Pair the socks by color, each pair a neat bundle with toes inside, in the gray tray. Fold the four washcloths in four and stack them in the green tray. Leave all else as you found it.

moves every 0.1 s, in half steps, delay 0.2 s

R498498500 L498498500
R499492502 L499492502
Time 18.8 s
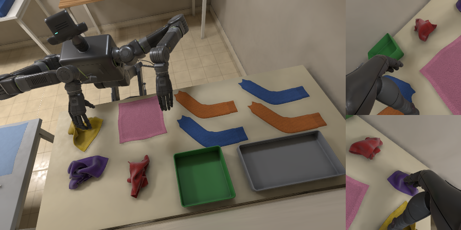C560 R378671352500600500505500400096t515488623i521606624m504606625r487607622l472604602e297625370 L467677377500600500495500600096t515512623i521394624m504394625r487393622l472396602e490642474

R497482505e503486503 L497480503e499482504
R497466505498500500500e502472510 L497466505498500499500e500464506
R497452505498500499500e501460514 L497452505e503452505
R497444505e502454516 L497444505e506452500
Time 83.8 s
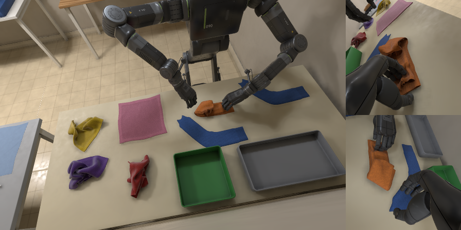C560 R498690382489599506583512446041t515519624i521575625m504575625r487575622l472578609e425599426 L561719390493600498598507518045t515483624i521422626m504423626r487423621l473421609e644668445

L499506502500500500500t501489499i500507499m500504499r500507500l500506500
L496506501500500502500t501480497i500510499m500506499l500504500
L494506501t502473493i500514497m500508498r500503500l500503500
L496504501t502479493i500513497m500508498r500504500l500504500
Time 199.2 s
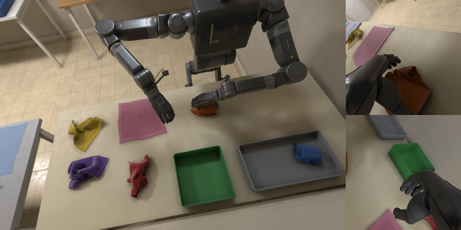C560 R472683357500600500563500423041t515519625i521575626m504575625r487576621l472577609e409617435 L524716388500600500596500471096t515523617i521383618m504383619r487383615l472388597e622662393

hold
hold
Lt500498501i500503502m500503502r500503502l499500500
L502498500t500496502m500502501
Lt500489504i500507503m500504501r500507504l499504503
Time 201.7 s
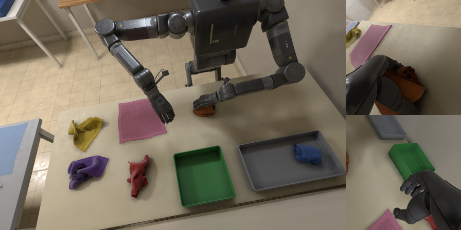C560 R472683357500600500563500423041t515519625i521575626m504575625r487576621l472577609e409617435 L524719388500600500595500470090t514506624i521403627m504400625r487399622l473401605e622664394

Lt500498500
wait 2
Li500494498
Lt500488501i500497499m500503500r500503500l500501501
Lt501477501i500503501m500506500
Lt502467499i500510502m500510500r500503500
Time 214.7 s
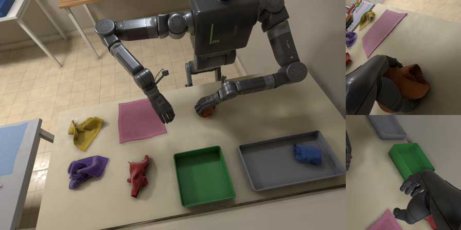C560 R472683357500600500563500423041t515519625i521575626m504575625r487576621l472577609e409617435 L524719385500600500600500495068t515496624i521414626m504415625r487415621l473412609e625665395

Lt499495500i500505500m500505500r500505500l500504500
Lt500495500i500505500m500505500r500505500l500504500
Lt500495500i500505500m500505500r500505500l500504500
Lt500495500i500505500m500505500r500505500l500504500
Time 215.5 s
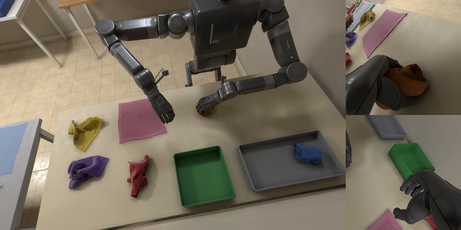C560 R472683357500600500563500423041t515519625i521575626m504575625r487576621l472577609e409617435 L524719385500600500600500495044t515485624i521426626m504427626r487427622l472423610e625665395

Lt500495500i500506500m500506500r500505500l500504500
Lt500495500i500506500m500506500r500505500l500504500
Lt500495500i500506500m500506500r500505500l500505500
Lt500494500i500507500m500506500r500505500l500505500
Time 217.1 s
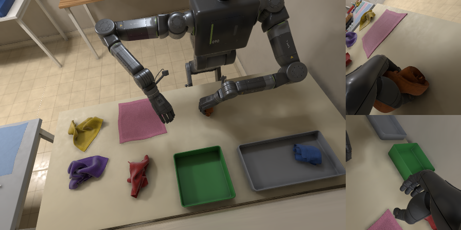C560 R472683357500600500563500423041t515519625i521575626m504575625r487576621l472577609e409617435 L524719385500600500600500495017t516479625i521447626m504448626r487450623l472450609e625665395

Lm500504499
hold
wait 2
L504474499500498500500t500488498
L507448496500496500500
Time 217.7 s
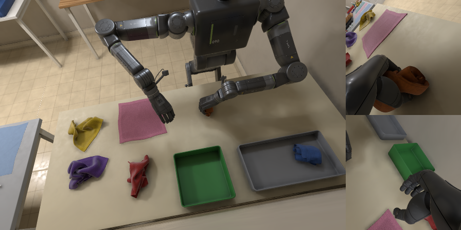C560 R472683357500600500563500423041t515519625i521575626m504575625r487576621l472577609e409617435 L524719385500600500600500495015t516478625i522448626m503449626r487451623l473450609e625665395

L511424493500494502500
L514418490500494500500
L516426490500490500500
L517442485500484500500
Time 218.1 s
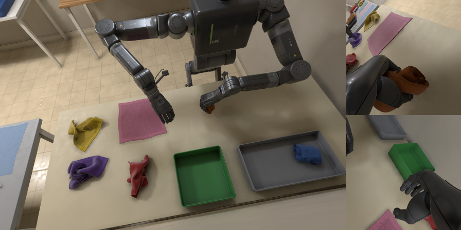C560 R472683357500600500563500423041t515519625i521575626m504575625r487576621l472577609e409617435 L526709384499600500600501498015t515478625i522448626m503449626r487451623l473450609e626661393

L527458475500474500500
L534466463500470500500
L545470448500468500500
L552472437500470500500
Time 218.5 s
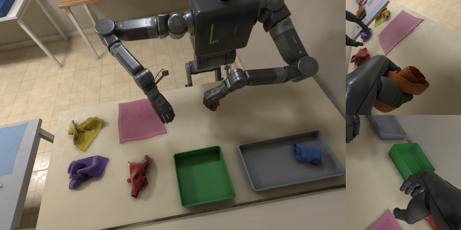C560 R472683357500600500563500423041t515519625i521575626m504575625r487576621l472577609e409617435 L530698380500600500599500511015t515478625i522448626m503449627r487451623l473450609e630656392

L560476427500472500500e539474509
L563478422500474500500
L568480415500474500500
L569482413500476500500
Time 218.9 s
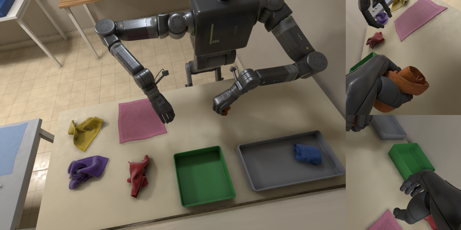C560 R472683357500600500563500423041t515519625i521575626m504575625r487576621l472577609e409617435 L540693367500600500595500531015t514478625i522448626m503449627r487451623l473450609e638652394

L569486415500476500500
L568488417500474500500
L565494422498472500500
L563496422498470500500
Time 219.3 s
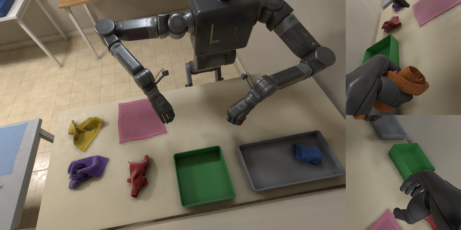C560 R472683357500600500563500423041t515519625i521575626m504575625r487576621l472577609e409617435 L554690350500600500589500546015t514478625i522448626m503449627r487451623l473450609e644648396

L566502424500470500500e509488502
L567504421500472498500
L570506419500472498500
L571508414498472500500
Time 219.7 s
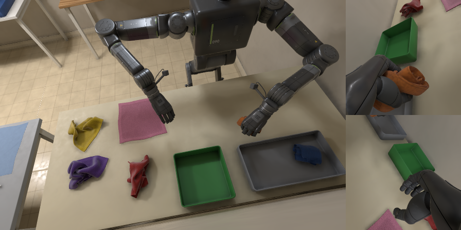C560 R472683357500600500563500423041t515519625i521575626m504575625r487576621l472577609e409617435 L567690334500600500577500563015t514478625i522448626m503449627r487451623l473450609e646646397

L570510417498470500500
L567514421498470500500
L561514429500468498500
L553516439500466498500
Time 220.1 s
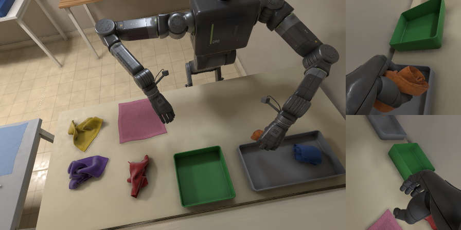C560 R472683357500600500563500423041t515519625i521575626m504575625r487576621l472577609e409617435 L581692317500600500563500577015t514478625i522448626m503449627r487451623l473450609e646646396

L540518455498466500500
L531524468498466500500
L521538478498474500500e488508495
L513552484500486498500
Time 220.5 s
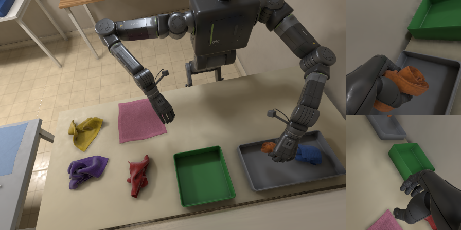C560 R472683357500600500563500423041t515519625i521575626m504575625r487576621l472577609e409617435 L590696305500600500544500590014t513478625i522448626m503449627r487451623l473450609e642646394

L512570491500492498500
L509578494500492500500
L507574496498492500500
L505556497
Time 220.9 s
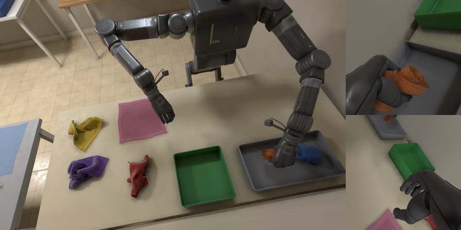C560 R472683357500600500563500423041t515519625i521575626m504575625r487576621l472577609e409617435 L593708302500600500534500594014t513478625i522449626m503449627r487451623l473450609e639649393

L502532500
L502510501500498500500
hold
hold
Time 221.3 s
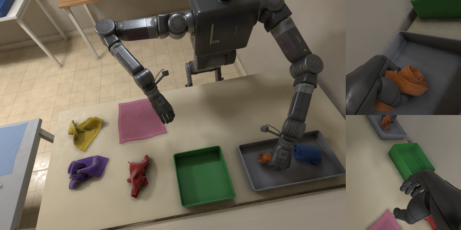C560 R472683357500600500563500423041t515519625i521575626m504575625r487576621l472577609e409617435 L594718301500600499532501595014t513478625i522449626m503449626r487451623l473450609e635655394

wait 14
Lt502490499i499504499m501502499r500501499l499500501
Lt501503501i500487503m500486503r498485503l495486503
Lt501525500i501460502m500458502r498462504l495461500
Lt502533497i500447496m500450498r498447498l499453494
Lt501533494i498460493m501462495r501461495l504462489
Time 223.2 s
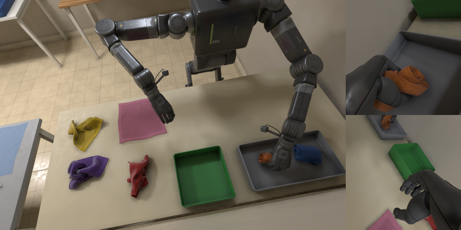C560 R472683357500600500563500423041t515519625i521575626m504575625r487576621l472577609e409617435 L594718301500600500531500595019t514478625i522445627m504445628r487447624l471447610e635655394

Lt500519495m501482495r503481495l504479490
Lt501508497i499491496m500490496r502490496l503490494
Lm500494498l501495497
Lt501500500
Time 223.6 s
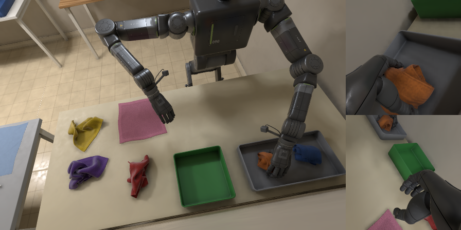C560 R472683357500600500563500423041t515519625i521575626m504575625r487576621l472577609e409617435 L594718301500600500531500595096t515515621i521396625m504395625r486395622l471396602e635655394

Lt499500500m500499500
hold
hold
hold
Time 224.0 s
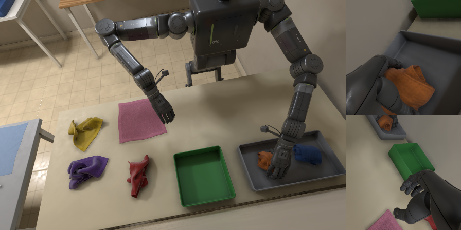C560 R472683357500600500563500423041t515519625i521575626m504575625r487576621l472577609e409617435 L594718301500600500531500595096t516517621i521395624m504389623r487389619l472391599e635655394

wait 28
L502496501
L502490501
L502478501
L500466502
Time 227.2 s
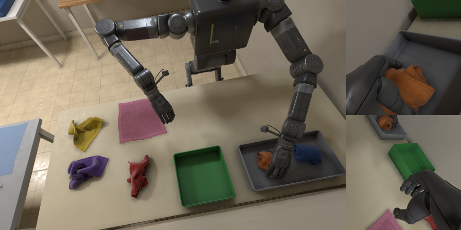C560 R472683357500600500563500423041t515519625i521575626m504575625r487576621l472577609e409617435 L594718301500600500531500595096t515517621i521394624m504389623r487389619l472391599e635655394

L500456502
L500452502
L500452502
L500452502e512474497
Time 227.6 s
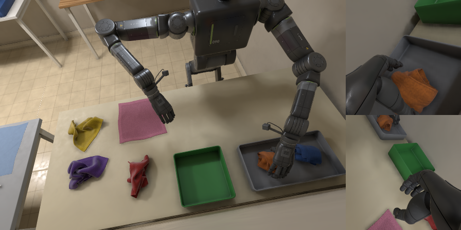C560 R472683357500600500563500423041t515519625i521575626m504575625r487576621l472577609e409617435 L594711301500600500531500595096t515517621i521394624m504389623r487389619l472391599e637653394

L497452511
L491452523500498500500
L482452535500496500500
L476452545500496500500
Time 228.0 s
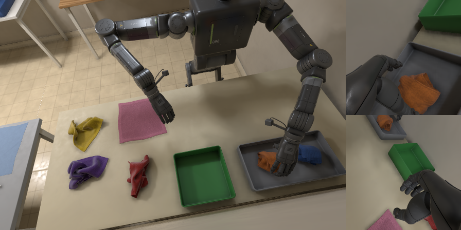C560 R472683357500600500563500423041t515519625i521575626m504575625r487576621l472577609e409617435 L593701303500600500531500595096t515517621i521394624m504389623r487389619l472391599e639648393

L473452550500496500500
L475458548
L477464541502498501500
L483474531502498501500
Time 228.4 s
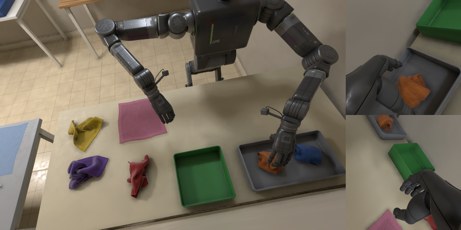C560 R472683357500600500563500423041t515519625i521575626m504575625r487576621l472577609e409617435 L588692311500600499528501596096t515517621i521394624m504389623r487389619l472391599e645646396

L492484518
hold
L502498501500500500500
hold
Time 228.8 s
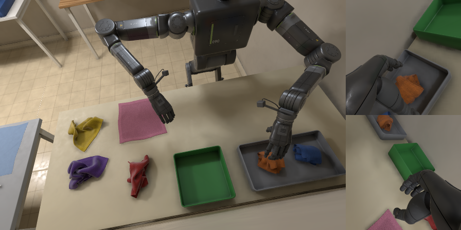C560 R472683357500600500563500423041t515519625i521575626m504575625r487576621l472577609e409617435 L585688317500600500527500596096t515517621i521394624m504389623r487389619l472391599e647644397

Li501494497
hold
Lt500499501i500497499m500501501
Lt500497502i500499500m500503501r500501501l500501501
Lt500496502i500502501m500504502r500503502l500502502
Ll500504503
Lt500498501m500502501r500503501
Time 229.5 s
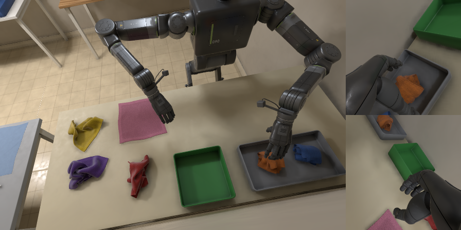C560 R472683357500600500563500423041t515519625i521575626m504575625r487576621l472577609e409617435 L585688316500600500527500596096t515516621i521391623m504390624r487389620l472391599e647644397

hold
hold
hold
B500498500
B498493500
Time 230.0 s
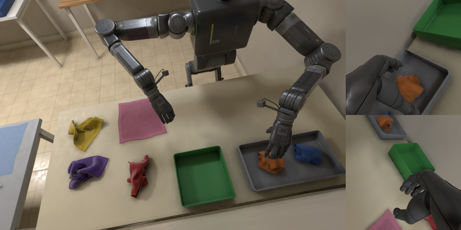C560 R472683357500600500563500423041t515519625i521575626m504575625r487576621l472577609e409617435 L585688316500600500527500596096t515512623i521394624m504393625r487393621l472395602e647644397

B496487500
B494480500
B493473500
B491465500
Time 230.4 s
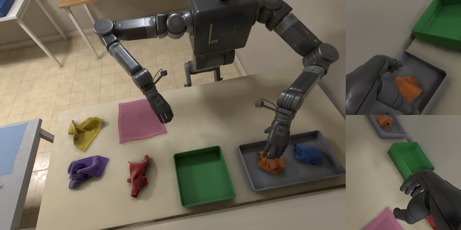C560 R469683358500600500563500423041t515519625i521575626m504575625r487576621l472577609e406617435 L582688317500600500527500596096t515512623i521394624m504394625r487393621l472395602e644644397

B489460500
B487455500
B486450500
B485445501
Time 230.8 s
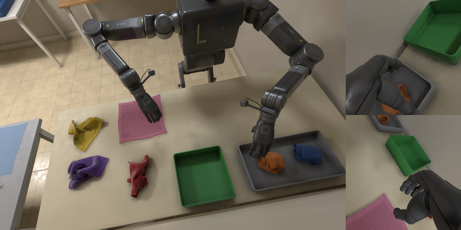C560 R453683359500600500563500423041t515519625i521575626m504575625r487576621l472577609e392617437 L566688318500600500527500596096t515512623i521394624m504394625r487393621l472395602e630644398

B484442501
B483439500
B482437500
B482435500
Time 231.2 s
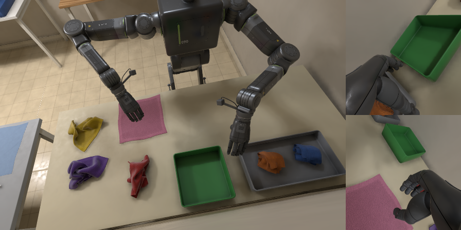C560 R430683362500600500564500423041t515519625i521575626m504575625r487576621l472577609e370617439 L543688321500600500527500596096t515512623i521394624m504394625r487393621l472395602e607644401

B481434501
B482434500
B482435500
B482435500
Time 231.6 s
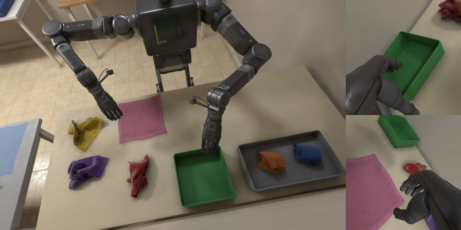C560 R401683366500600500564500423041t515519625i521575626m504575625r487576621l472577609e342617442 L515688325500600500527500596096t515512623i521394624m504394625r487393621l472395602e579644405

B483439501
B484441500
B484444500
B485448500
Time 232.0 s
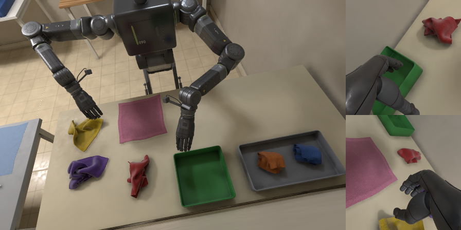C560 R374683369500600500564500423041t515519625i521575626m504575625r487576621l472577609e314617446 L487688328500600500527500596096t515512623i521394624m504394625r487393621l472395602e552644408

B487453500
B489458500
B490464500
B492471500
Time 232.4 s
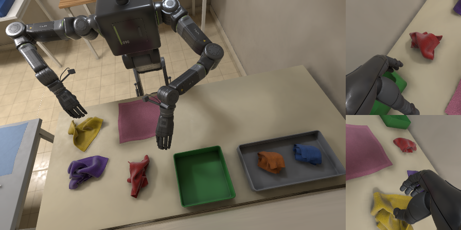C560 R352683371500600500564500423041t515519625i521575626m504575625r487576621l472577609e291617448 L465688331500600500527500596096t515512623i521394624m504394625r487393621l472395602e530644411

B493477500
B495484500
B497491501
hold
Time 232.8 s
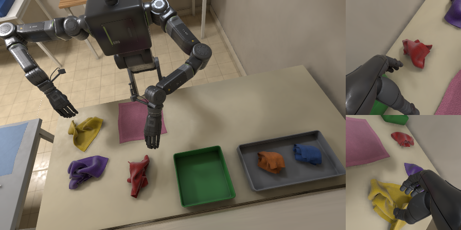C560 R340683373500600500564500423041t515519625i521575626m504575625r487576621l472577609e278617450 L454688332500600500527500596096t515512623i521394624m504394625r487393621l472395602e516644413

hold
hold
hold
hold
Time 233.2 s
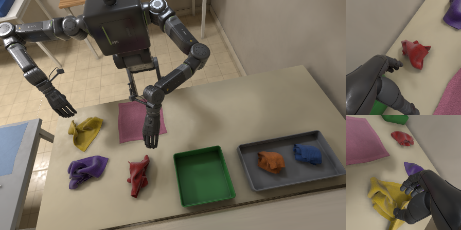C560 R339683373500600500564500423041t515519625i521575626m504575625r487576621l472577609e276617450 L453688333500600500527500596096t515512623i521394624m504394625r487393621l472395602e514644413

hold
hold
hold
hold
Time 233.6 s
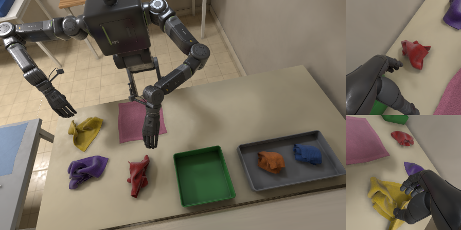C560 R339683373500600500564500423041t515519625i521575626m504575625r487576621l472577609e276617450 L452688332500600500527500596096t515512623i521394624m504394625r487393621l472395602e514644413

B497500500
B488500500
B475500500
B469500500
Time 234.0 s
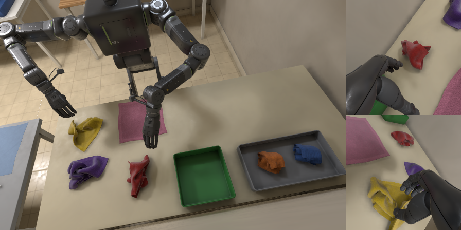C560 R339683373500600500564500423041t515519625i521575626m504575625r487576621l472577609e276617450 L452688332500600500527500596096t515512623i521394624m504394625r487393621l472395602e514644413

B474500500
hold
hold
hold
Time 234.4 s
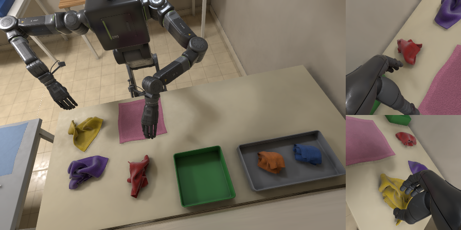C560 R337682386500600499564499423041t515519625i521575626m504575625r487576621l472577609e274616461 L450687346500600499527501596096t515512623i521394624m504394625r487393621l472395602e512644424

hold
hold
R499494513
hold
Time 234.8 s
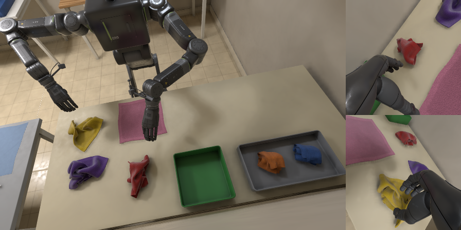C560 R338683382500600501564500423041t515519625i521575626m504575625r487576621l472577609e274617460 L451689342500600501527499596096t515512623i521394624m504394625r487393621l472395602e512644424

hold
hold
hold
R515502502500502500500t500503500i500499500m500499500r500499500l500499500 L504504517500498500500t500495501i500501500m500501500r500502500l500501500
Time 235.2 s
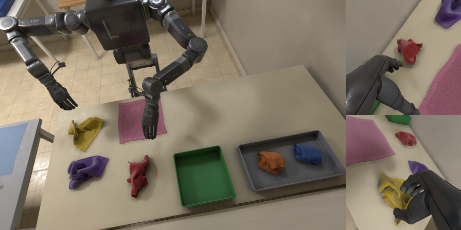C560 R337683384500600500564500423041t515519625i521575626m504575625r487576621l472577609e274617461 L451688344500600500527500596096t515512623i521394624m504394625r487393621l472395602e512644424

R529504507498506500500t500504500r500497500l500497500 L505506538498494500500t500489501i500507501m500507500r500507500l501505503
R542506512498508500500t501510498i500495499m500498499 L508510556498492500500t500485501i500511501m500512500r500512500l501508504
R547508513498508500500t500502500i500498500m500499500 L508512564498492500500t500487500i500514501m500512500r500513500
R552512512500510498500t500498500i500499500m500498500 L507516570498492500500t500488500i500513500m500512500r500513500l500507503
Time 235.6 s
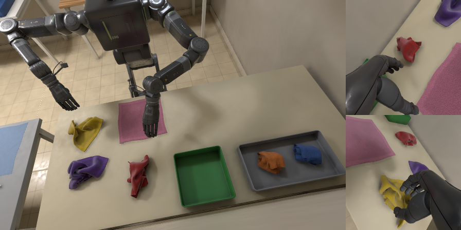C560 R341684384500600500562500421037t515522625i521574625m504574625r487574621l472575609e274618460 L451689348500600499524501597091t515504624i521399625m504398625r487399621l472398604e514645426

R559514512500512498500 L507518577500490500500t499487500i500512500m500512500r500513500l500506503
R565516513498512499500 L506520583500488500500t500486500i500511500m500512500r500512500l500509503
R565516515498514499500 L507520587498488500500t500489500i500512500m500512500r500512500l500513502e531512540
R568518516498516499500 L506522589498486500500t500498500i500507500m500511500r500505500l500511500
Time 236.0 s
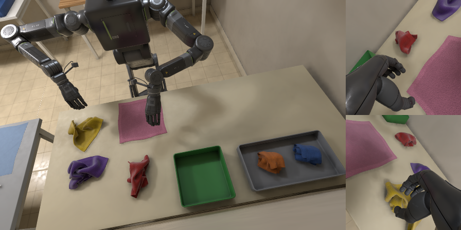C560 R351687387501600499556499417035t515522624i521572625m504572625r487573621l472574609e275622454 L452692362500600498518502598057t515487624i521416625m504415625r487416621l472408608e520648433

R568518516498516500500 L505522587498486500500t500499500i500505500m500505500r500505500l500507499
R570520516498516499500 L502524584498484500500t500498500i500503500m500504500r500504500l500501499
R567522514498518499500 L501524580498484500500r500503500l500504500
R565526515498518499500 L496526575498484500500t500494499i500504499m500503499
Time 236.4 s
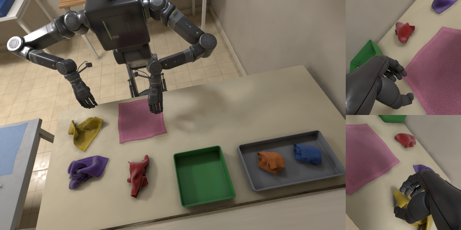C560 R365691390501600497547497412035t515522624i521572625m504572625r487573621l472574609e279633444 L453697380500600496508504600040t515481624i521426626m504426625r487425621l473422609e526652441

R564530517498518499500 L495526569498486500500t500499500i500501500m500501500l500501500
R564538519498516500500e561578448 L492528566500490500500l500501500e498524517
R567548522498514500500 L491530564502492500500e496524516
R566556525500514500500 L490534560500492500500e491528515
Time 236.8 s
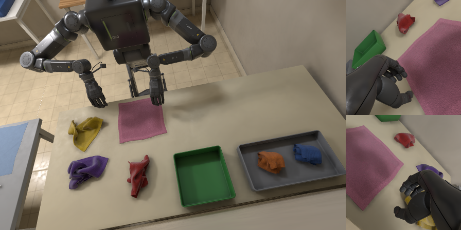C560 R378696393502600495535495407035t515522624i521572625m504572625r487573621l472574609e288648432 L452702394500600494497506600034t515477624i521429625m504428625r487427621l473424609e527658447

R560562526500516500500 L489536554500490500500
R542558520500514500500 L490536544500492500500
R525550518500512500500 L494536532502494500500
R510540514 L497534521
